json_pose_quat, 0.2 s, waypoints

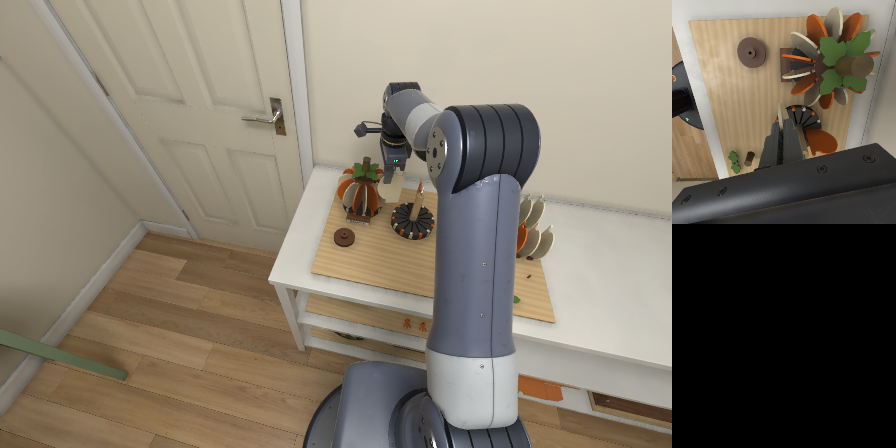R 614 163 1048, 0 0 -100, 97 26 0, 3. Base. Camera 15 171 1588, 60 14 -79, 22 -97 0
{"arm": {"position": [0.614, 0.163, 1.048], "rotation": [0.002, 0.608, 0.794, 0.001], "gripper": 0.003}, "base": [0.000, 0.000, 0.000]}

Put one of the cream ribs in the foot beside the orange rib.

{"arm": {"position": [0.649, 0.149, 1.043], "rotation": [0.002, 0.740, 0.673, 0.000], "gripper": 0.000}, "base": [0.000, 0.000, 0.001]}
